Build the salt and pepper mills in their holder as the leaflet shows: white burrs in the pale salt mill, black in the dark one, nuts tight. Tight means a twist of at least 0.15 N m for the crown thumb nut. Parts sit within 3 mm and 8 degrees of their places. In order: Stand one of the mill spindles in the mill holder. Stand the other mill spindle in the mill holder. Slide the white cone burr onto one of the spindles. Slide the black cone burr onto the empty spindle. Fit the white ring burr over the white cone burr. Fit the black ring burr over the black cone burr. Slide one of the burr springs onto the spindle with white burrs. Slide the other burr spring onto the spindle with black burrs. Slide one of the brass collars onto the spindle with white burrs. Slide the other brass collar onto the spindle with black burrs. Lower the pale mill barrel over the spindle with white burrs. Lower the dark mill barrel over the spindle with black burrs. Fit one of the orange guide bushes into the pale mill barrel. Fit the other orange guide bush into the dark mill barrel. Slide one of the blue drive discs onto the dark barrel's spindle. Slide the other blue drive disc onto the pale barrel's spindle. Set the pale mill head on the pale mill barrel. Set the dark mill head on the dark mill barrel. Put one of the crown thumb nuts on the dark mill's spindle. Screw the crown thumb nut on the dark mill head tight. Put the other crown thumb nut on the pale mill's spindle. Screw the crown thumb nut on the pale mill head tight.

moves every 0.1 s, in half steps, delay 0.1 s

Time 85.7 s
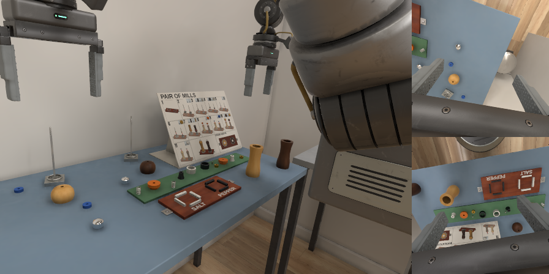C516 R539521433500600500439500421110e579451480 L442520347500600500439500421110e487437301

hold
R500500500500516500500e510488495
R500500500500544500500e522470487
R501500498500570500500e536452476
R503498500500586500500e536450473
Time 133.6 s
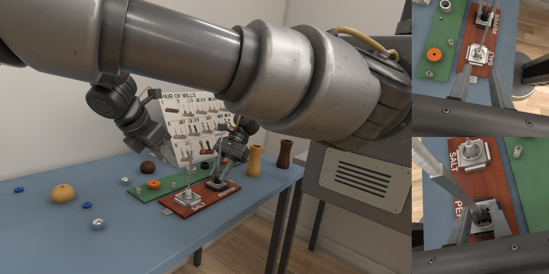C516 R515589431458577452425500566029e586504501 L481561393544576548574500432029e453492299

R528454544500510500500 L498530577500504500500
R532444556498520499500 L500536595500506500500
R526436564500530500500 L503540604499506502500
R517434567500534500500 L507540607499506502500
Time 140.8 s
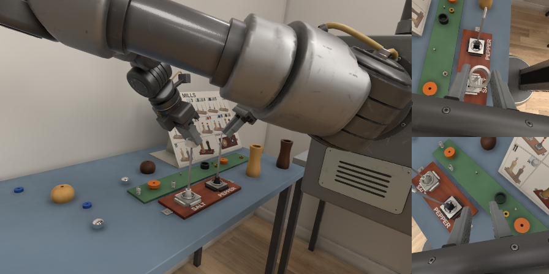C516 R521561461438577482472500596029e611482507 L495555409546577545570500428033e451487317

L500578500e491536513
L500584500e492546519
L498586499e491550516
L499586497e493550514
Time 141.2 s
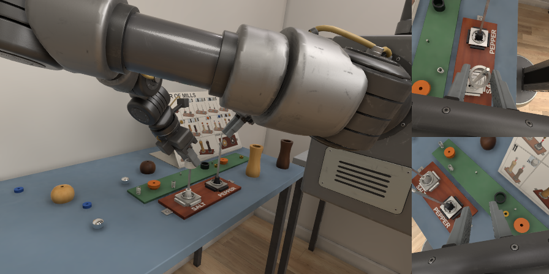C516 R521561461438577482472500596029e611482507 L495572409546577544569500428033e449496321

L501582498e496552517
L500570500e497544515
L500556500500500500500e498532513
L500540500
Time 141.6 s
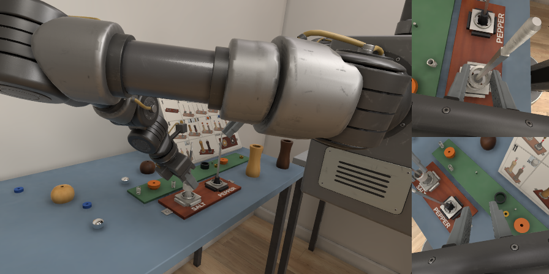C516 R521561461438577482472500596029e611482507 L495587409546577544569500428033e448505324

L501526498
L501512498
hold
hold
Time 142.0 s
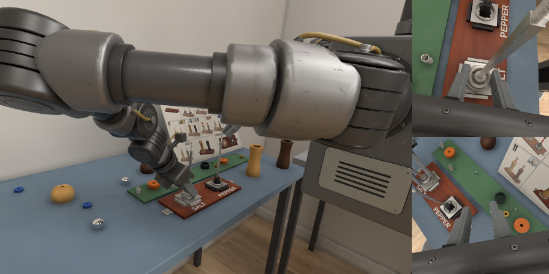C516 R521561461438577482472500596029e611482507 L495591409546577545570500428033e448507325

L500500500500500500514
hold
hold
hold
hold
